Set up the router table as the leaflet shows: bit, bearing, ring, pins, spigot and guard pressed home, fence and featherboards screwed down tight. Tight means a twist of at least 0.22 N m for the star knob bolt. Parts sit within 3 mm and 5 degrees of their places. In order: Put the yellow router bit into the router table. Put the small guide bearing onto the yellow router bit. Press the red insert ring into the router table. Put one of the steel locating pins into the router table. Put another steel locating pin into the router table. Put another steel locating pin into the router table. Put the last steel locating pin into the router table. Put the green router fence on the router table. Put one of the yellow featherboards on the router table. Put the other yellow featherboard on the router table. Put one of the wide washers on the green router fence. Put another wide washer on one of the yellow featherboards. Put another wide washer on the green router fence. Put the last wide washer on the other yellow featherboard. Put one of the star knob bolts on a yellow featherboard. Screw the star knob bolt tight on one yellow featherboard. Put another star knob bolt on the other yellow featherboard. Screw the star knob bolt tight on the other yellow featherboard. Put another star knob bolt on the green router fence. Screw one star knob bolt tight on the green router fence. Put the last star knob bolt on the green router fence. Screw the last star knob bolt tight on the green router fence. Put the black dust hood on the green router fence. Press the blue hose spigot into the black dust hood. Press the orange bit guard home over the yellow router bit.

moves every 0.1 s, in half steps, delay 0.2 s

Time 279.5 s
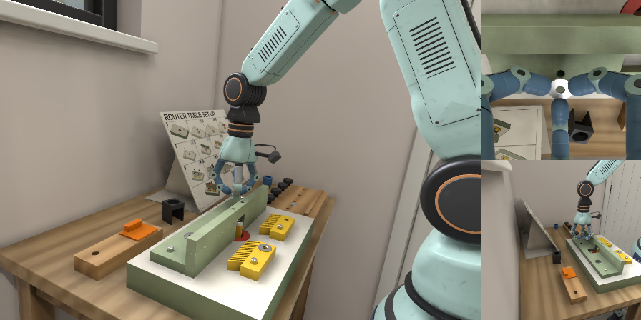C514 R503562414500600500419500442019t500481631i515508632m485507632e551442369

R498518500
R498528500
R500530500
R500524500
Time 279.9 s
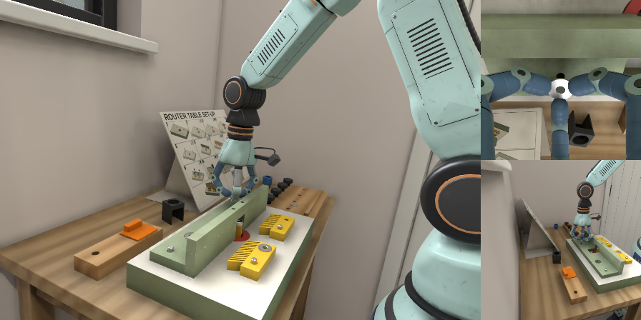C514 R503564414500600500419500442019t500481632i515508632m485507632e550443370

R500516500
R500510500
hold
hold
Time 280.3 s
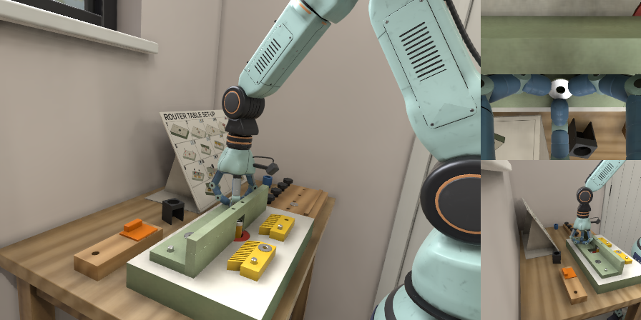C514 R503569414500600500419500442019t500481632i515508632m485507632e548445372

Rt500503498i497499499m504498497
Rt500501500i499500500m502499499
R500498500t500499500i501501500m499500500
Rt500496500i503502500m497501500
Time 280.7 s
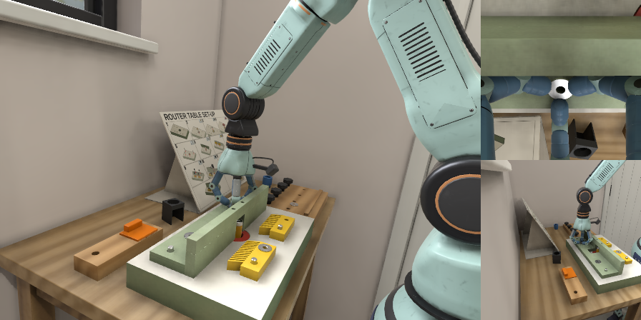C514 R503569414500600500419500442019t500481632i515508632m485507632e547445372

Rt500494500i505503500m495503500
Ri506504500m494505500
hold
Rt500499501
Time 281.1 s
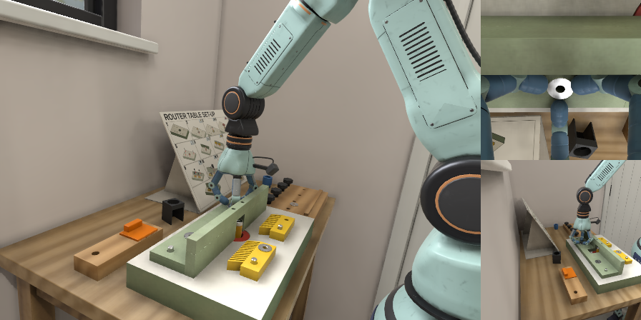C514 R503569414500600500419500442026t500477632i518510632m482509632e548445372

hold
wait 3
R500498500
R500494500
R502484500
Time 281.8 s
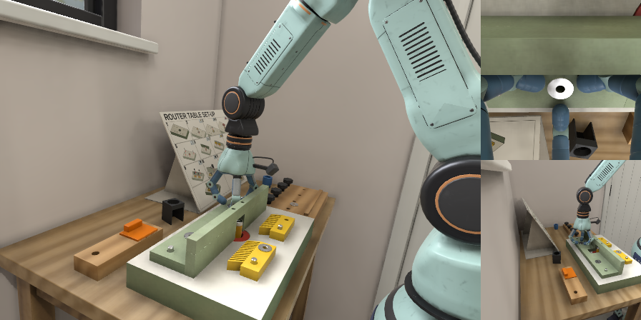C514 R503569414500600500419500442034t500475633i521513632m479512632e548445372

R506464504
R513446509
R532442526500498500500
R551448542500496500500
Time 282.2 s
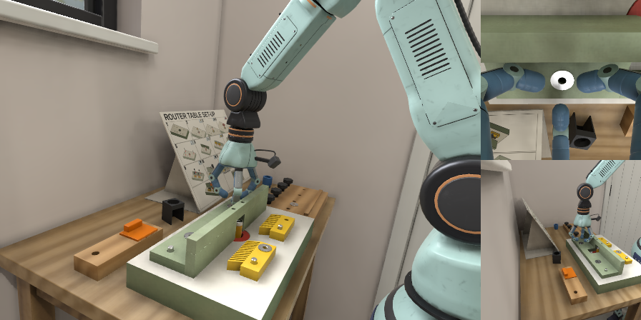C514 R504563415500600500419500442034t500475633i521513632m479512632e550443371

R567466555500496500500
R575486560500496498500
R577500562500494498500
R577506562502494498500
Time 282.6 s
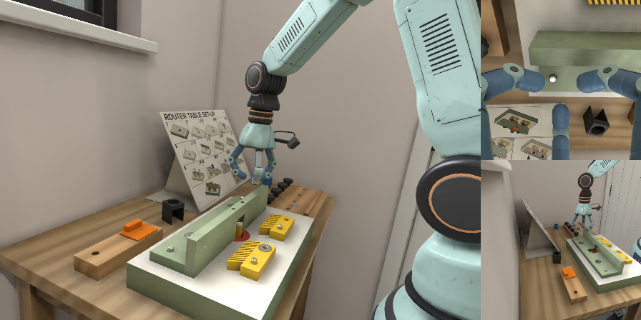C514 R516554424499600500420499440034t500475633i521513632m479512632e557439368

R577510562502494498500
R577512562
R575520562502496500500
R571530559502494500500
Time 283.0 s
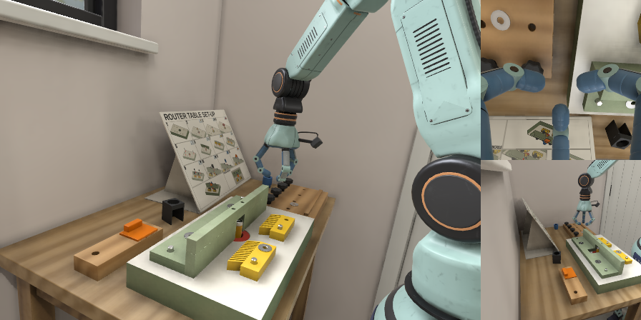C514 R535555439500600499423499437034t500475633i521513632m479512632e560440375

R560542545502496498500
R543548533502498498500
R524542518
R509532509
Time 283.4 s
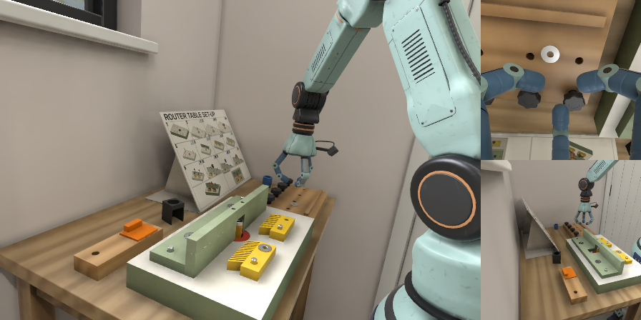C514 R547562449499600499425499434034t500475633i521513632m479512632e561443383

R502516502
hold
hold
R500500500
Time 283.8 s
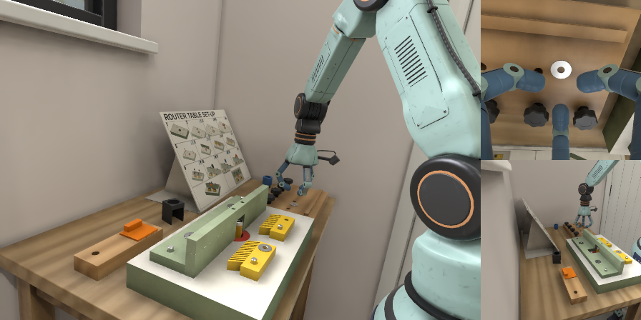C514 R549568451500600500425500434034t500475633i521513632m479512632e561446388

R500504500
R500516500
R500530500
R500540500
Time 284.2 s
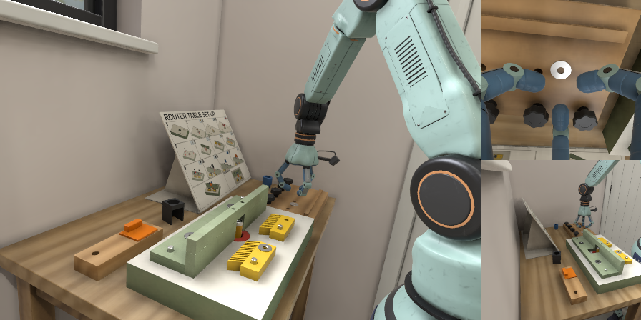C514 R549569451500600500425500434034t500475633i521513632m479512632e561446388

R498542500
R498532500
R500518500
R500508500
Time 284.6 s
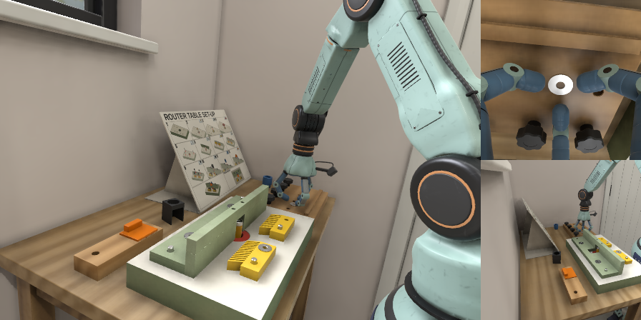C514 R549577451500600500425500434034t500475633i521513632m479512632e559449393

hold
Ri500500501
hold
Rt500506501i497498501m504498501
Rt500505501
Rt500504500i496498500
R500504500t500503500i496497500m504498500
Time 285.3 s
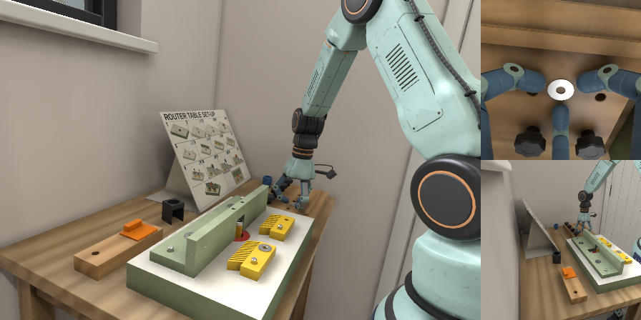C514 R549578451500600500425500434032t500476632i521512632m479512632e558450394

Rt500503500i496497500m504497500
Rt500503500i496498500m504498500
Rt500503500i496498500m504498500
Rt500500499i499499499m501499499
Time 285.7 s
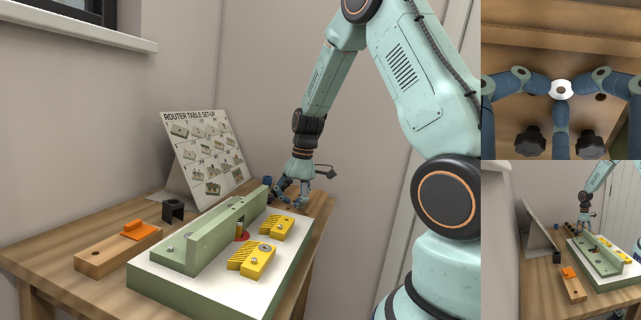C514 R549578451500600500425500434021t500482632i516509632m484509632e558450394

Rt500502498i496498497m505498497
Rt500504497i493496495m508496495
Rt500505497i492496495m508496495
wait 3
R500502500
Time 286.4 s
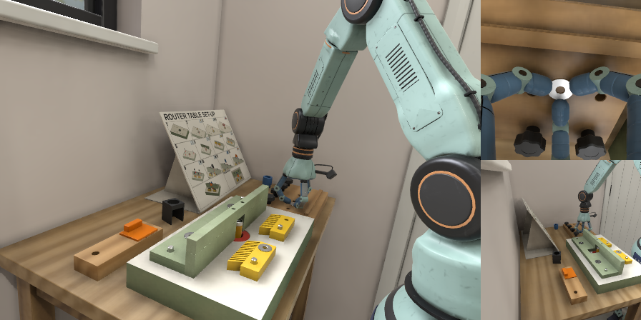C514 R549578451500600500425500434019t500482632i516509632m485508632e558450394

R500494500
R500482496
R495466482
R489456465
R483454437500502500500
R475454416498506500500
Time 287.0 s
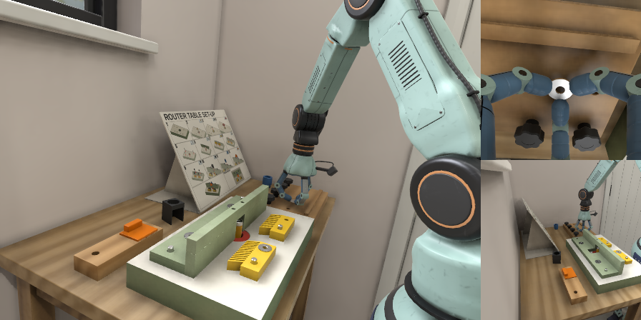C514 R549574449500600500425500434019t500482632i515509632m485508632e559448391

R472458404498508500500
R472462398498508500500
R470466398498508500500
R470472398498506500500
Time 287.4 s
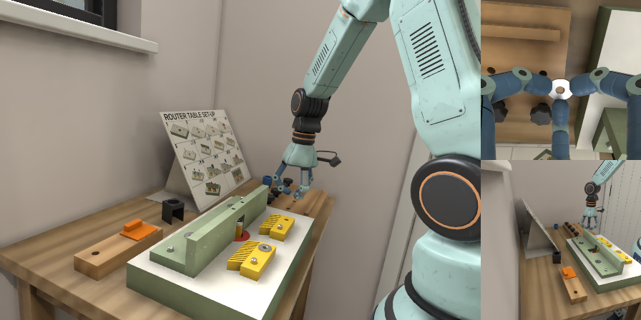C514 R544564432500600501422500437019t500482632i515509632m485508632e562440374

R472484404498506500500
R475496416
R484512445
R492522475
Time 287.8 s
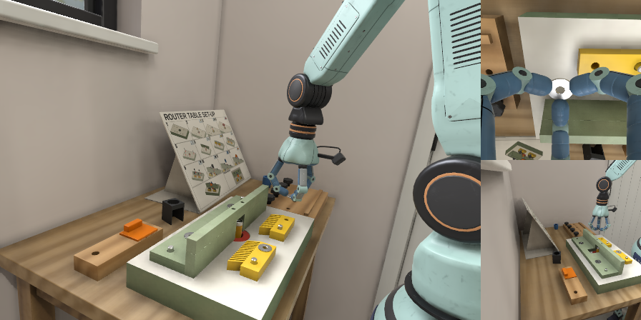C514 R537559410500600501419501441019t500482632i515509632m485508632e568435356

R497516492498502500500
hold
R500502500498500500500
hold
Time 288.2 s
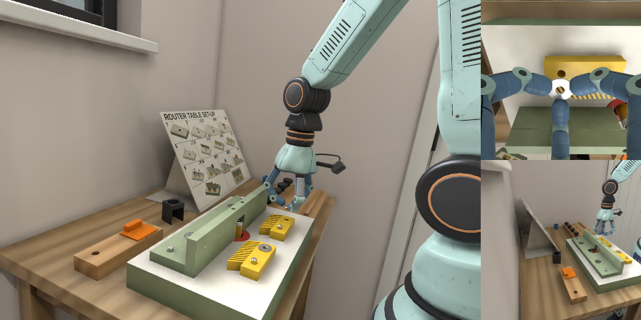C514 R535562403500600500419500442019t500482632i515509632m485508632e569434355

hold
R500512500
R498524500
R498528500
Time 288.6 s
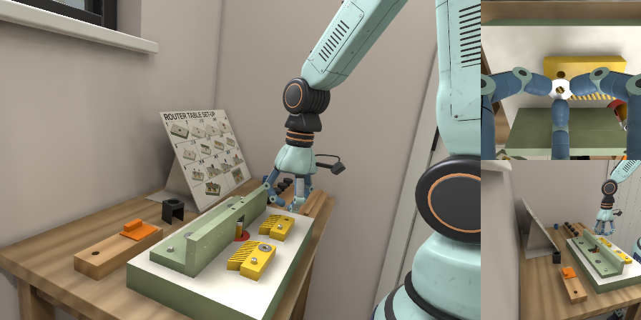C514 R535562403500600500419500442019t500482632i515509632m485508632e568434355

R500528500
R500520500
R500512500
hold
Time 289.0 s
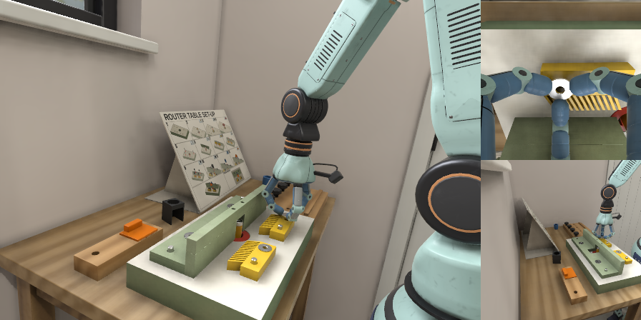C514 R535568403500600499419500442019t500482632i515509632m485508632e565436360

hold
hold
Rt500502499i496497498m505498498
Rt500500501i499500500m501500500
Rt500498500i502501500m498501500
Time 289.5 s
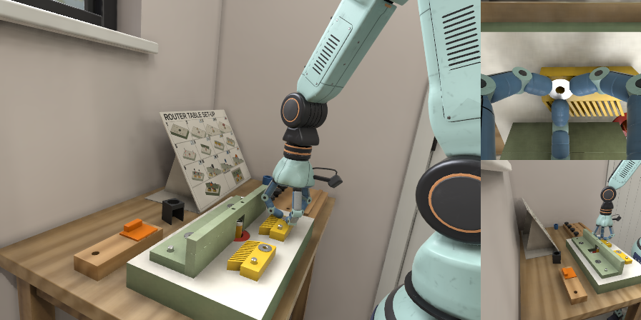C514 R535569403500600500419500442019t500482632i515509632m485508632e564436361

Rt500495500i504503500m496502500
Rm495503500
Rt500496500i504502500m496503500
hold
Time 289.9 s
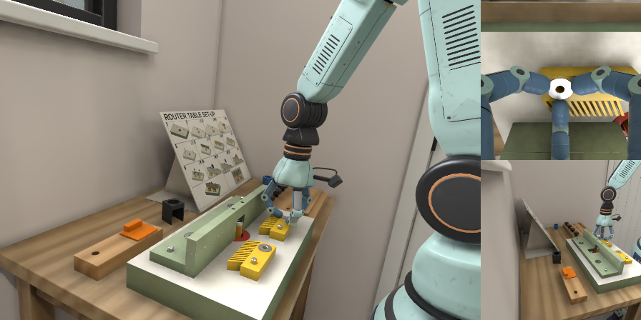C514 R535569403500600500419500442025t500479632i518510632m483509632e564436361

hold
hold
R500498500
R500494500
R500490500
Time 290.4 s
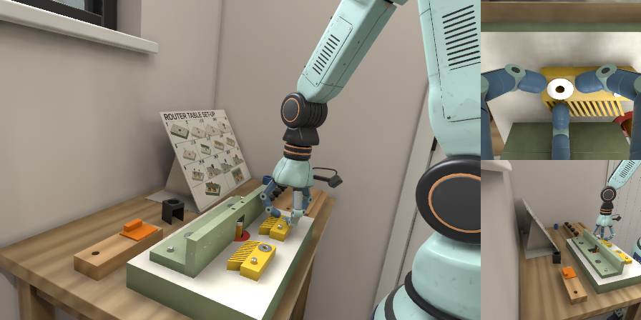C514 R535569403500600500419500442031t500476632i521512632m480512632e564436361

R500474504
R501452510
R505452534
R512472569
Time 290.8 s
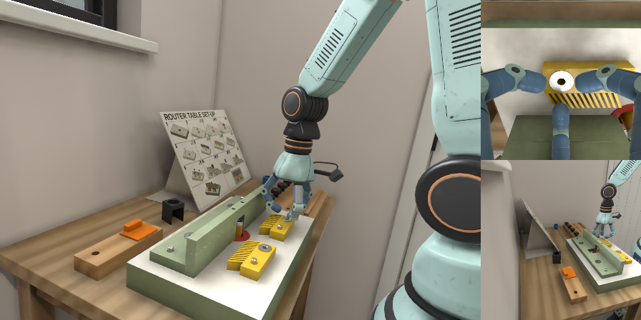C514 R535565403500600500419500442031t500476632i521512632m480512632e566435358

R515490589
R515498587
R512500569
R508500546
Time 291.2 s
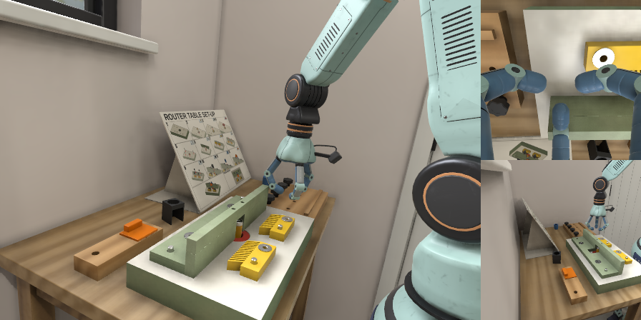C514 R538559418500600499419499442031t500476632i521512632m480512632e566436361

R504500528
hold
R500502500502500500500
hold
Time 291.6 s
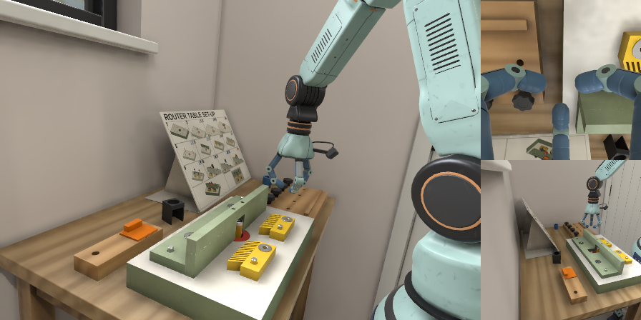C514 R539559427500600499419499442031t500476632i521512632m480512632e563438368

R500500500
Rt500498502i502502502m498501502
Rt500485511i513508511m487508511
Rt500467516i531518517m469518516
Rt500456513i541524513m458524513
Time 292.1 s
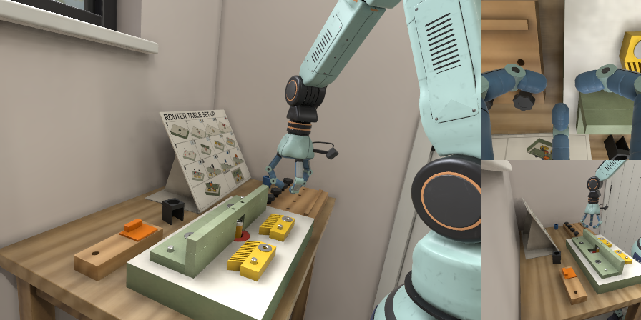C514 R539559427500600500419500442032t500476633i521512632m479512633e563438368

Rt500460504i537521504m463522504
Rt500473498i524514498m476514498
Rt500486497i511506497
hold
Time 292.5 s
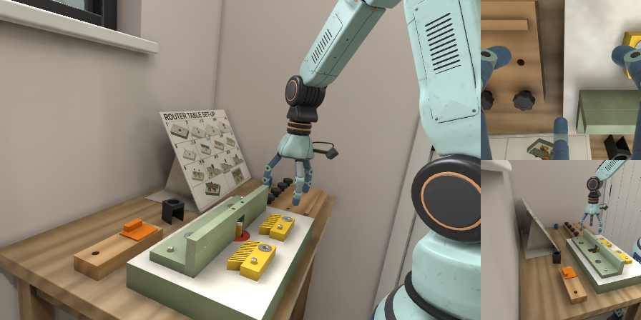C514 R539559427500600500419500442122t500432649i560535649m440535650e563438368

hold
R503500518t500512501i490494500m510494500
R507500542500498500500t500515500
R511498567t500512500i490494500m509495499
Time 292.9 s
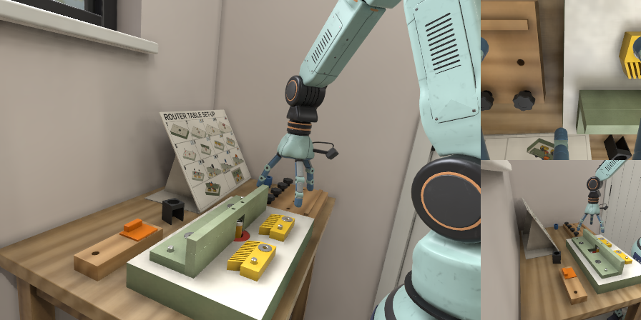C514 R539559427500600500419500442142t500418646i571541647m429541647e563438368

R515498587500498500500t500506499i491495499m508495499
R518498597500496500500t500504500i491495500m509495500
R518498599502494500500t500504500i490495500m510494500
R516498599502494500500t500506500i490494500m510494500
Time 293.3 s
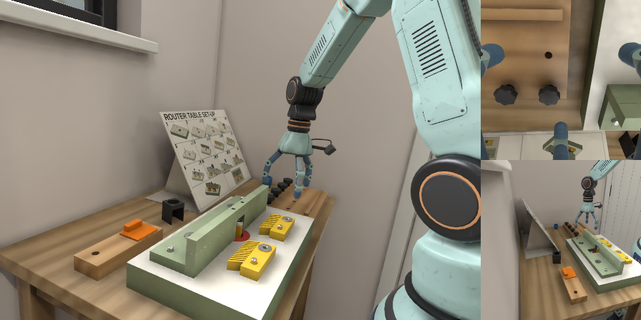C514 R542559441500600499419500441119t500433647i558533647m441534647e561441377

R516498599502494500500t500507500i490494500m509494500
R518498599t500508500i490494500m510494500
R518500599502496500500t500508500i490494500m510494500
R516502599502494500500t500508500i490494500m510494500
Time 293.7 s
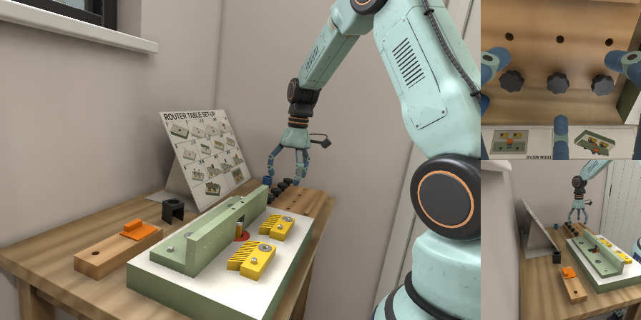C514 R545558463500600499422499437096t500440647i546527647m453527647e560448392

R516504597t500508500i490494500m511494500
R515512587502496500500t500508500i489494500m511494500
R512520571t500511500i495497500m506497500
R508524546t500512500i495497500m505497500
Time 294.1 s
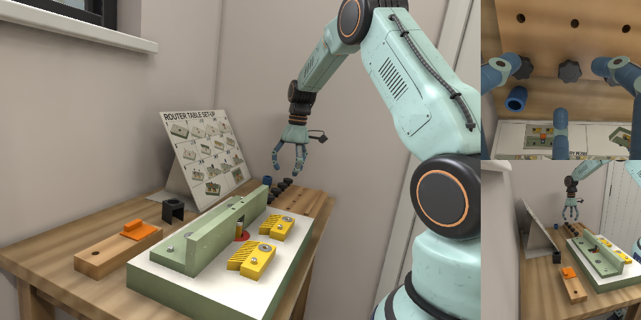C514 R549558485500600499424500435072t500450647i535520647m464520647e561459407

R504524524t500512500m503498500
R501514508t500501499i496498499m504498499
Rt500504499i492496498m508495498
Ri498499499m502499499
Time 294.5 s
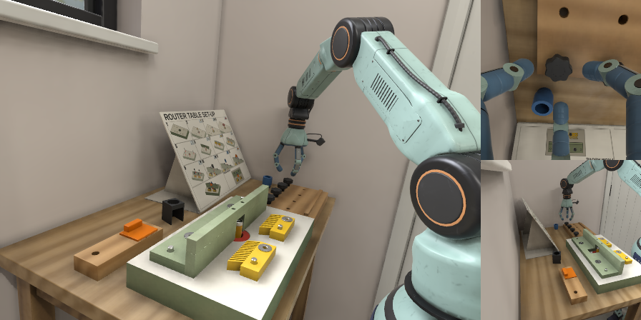C514 R551563496500600499425500434052t500463647i528516647m472516647e562468416

R500500500t500507499i495497498m505497498
R500504500t500504501i504502501m497502501
R500518500t500501500i499499500m501499500
R500534500t500500501i504502502m496502502
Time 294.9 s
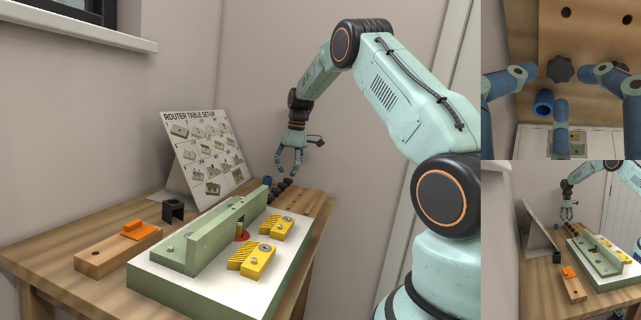C514 R551564496500600500425500434042t500467646i523514645m476513645e562468416

R502538502m497502501
R502532500i503502501
R500518500
hold
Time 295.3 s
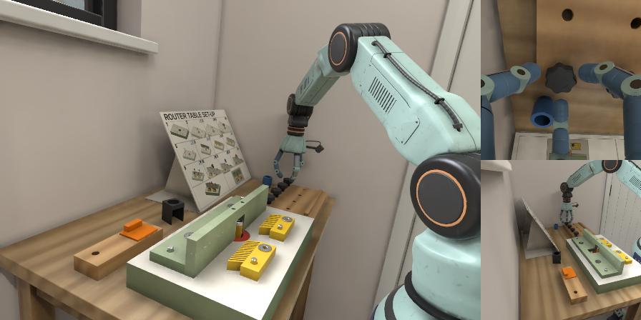C514 R552570496500600500425500434044t500469646i525514647m474514647e562470418

hold
hold
Rt500505500i495497500m505497500
hold
Rt500505500i495497500m505497500
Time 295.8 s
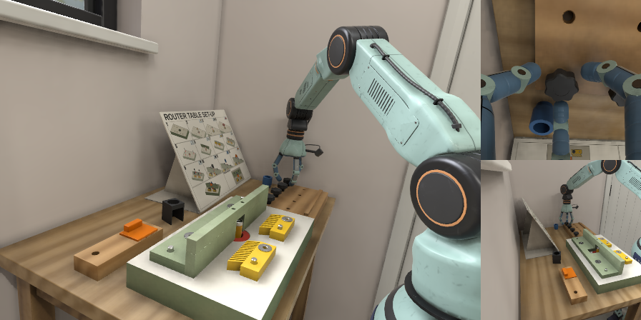C514 R552572496500600500425500434046t500469647i527516647m473516647e562471419

Rt500505500i495497500m505497500
Rt500505500i495497500m505497500
Rt500505500i497499500m501500500
Rt500504498i493496497m507496497
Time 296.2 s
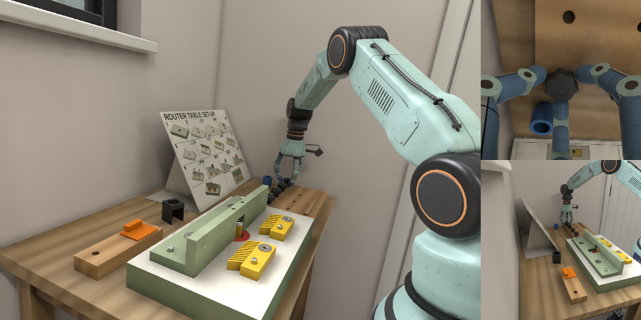C514 R552572496500600500425500434033t500475647i521512647m478512647e562471419

Rt500509495i487493493m513493493
Rt500513494i482489490m518489490
Ri483490491m517490491
R500490500i484491492
R500472500
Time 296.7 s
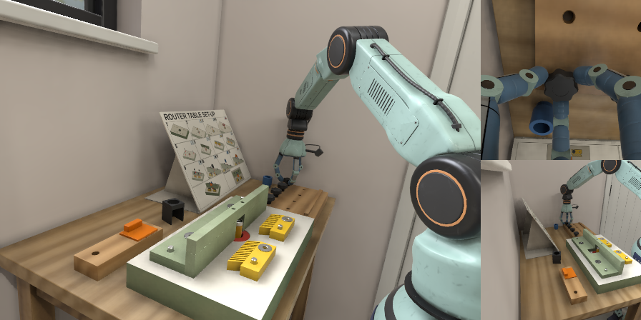C514 R552572496500600500425500434030t500477646i520511646m480512646e562471419

R500454496500498500500
R497442486
R491442465500492500500
R483448433500480500500
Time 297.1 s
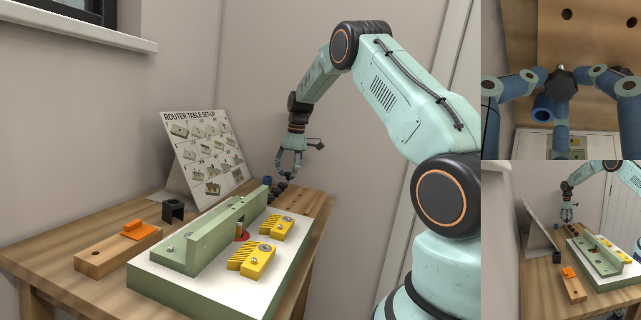C514 R551565495500600500426500433030t500477646i520511646m480512646e562468417

R477458408500470500500
R476472398500464500500
R474484396498460500500
R474488396498456498500
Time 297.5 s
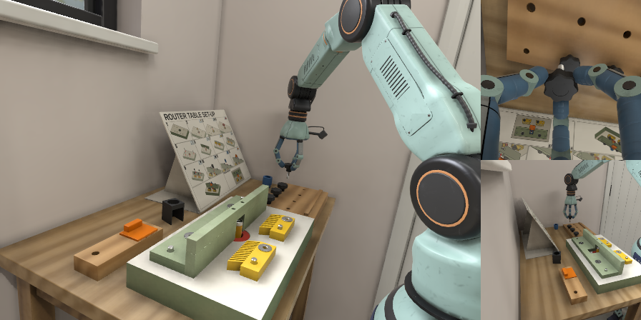C514 R547554480500600501438501422030t500477646i520511646m480512646e561456404

R474490394498454498500
R474490394498450500500
R474490396498448500500
R476490396498448500500
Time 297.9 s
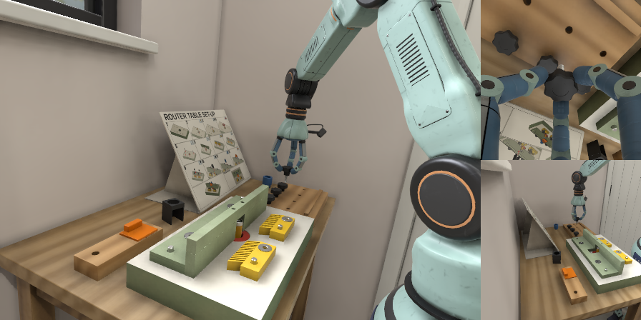C514 R541552456500600501468501405030t500477646i520511646m480512646e560445386

R474490394498446500500
R474490396498446500500
R474490394498444500500
R474488396498446500500
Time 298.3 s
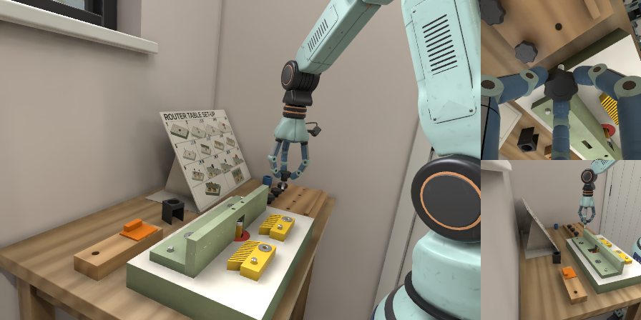C514 R536550433500600501508501400030t500477646i520511646m480512646e563438369

R472488394500448498500
R477492418500462498500i484492492m516489492
R489496461498482500500
hold
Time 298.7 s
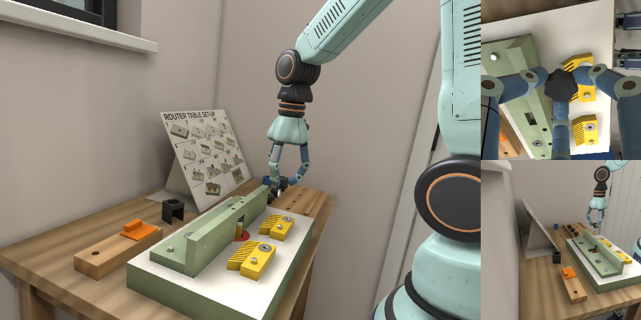C514 R530547410501600502546501411030t500477646i520511646m480512646e570434354

hold
R500500500
hold
R497500488500498500500
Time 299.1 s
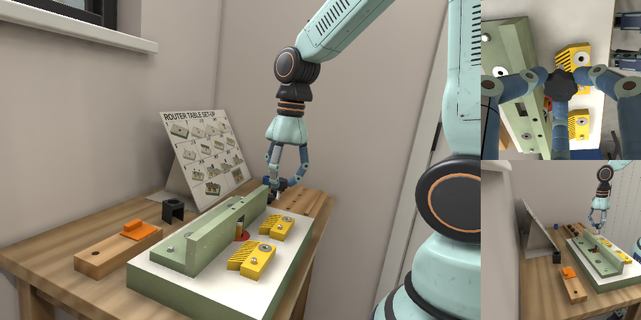C514 R529547408501600501550500413030t500477646i519511646m479511646e572433351

R492500471500496500500
R486500445500486500500
R482502419498472500500
R478502403498464500500
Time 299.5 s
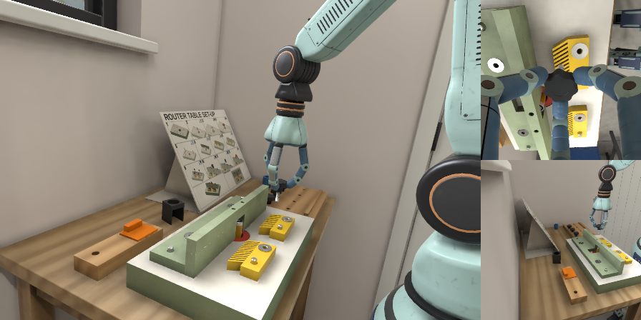C514 R528547403501600501552500415030t500477646i519511646m479511646e573433350

R476502398498460500500
R476504400498458500500
R479506409498460500500
R482510429496470500500
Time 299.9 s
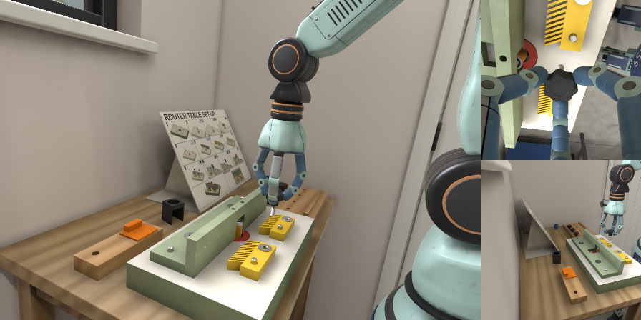C514 R523548382501600501574500432030t500477646i519511646m479511646e581432346

R488514455496484502500
R494514476498492502500
hold
R500500498498500500500
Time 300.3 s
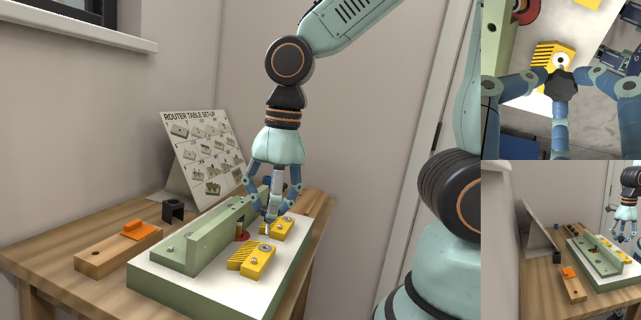C514 R519550369500600501585500448030t500477646i519511646m479511646e584432349

hold
hold
R500516502
R500530502
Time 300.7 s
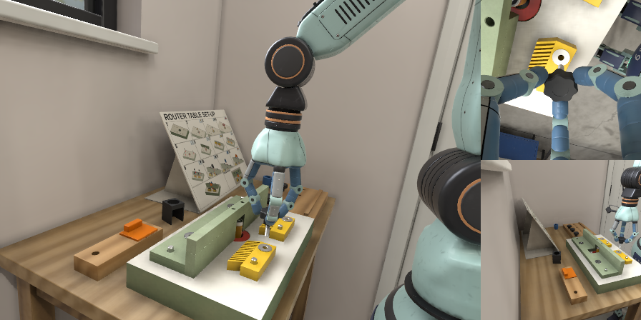C514 R519550369500600500585500448030t500477646i519511646m479511646e583432349

R498528502
R498520502t500513494m516491492
R500512500
R502508500i485491492
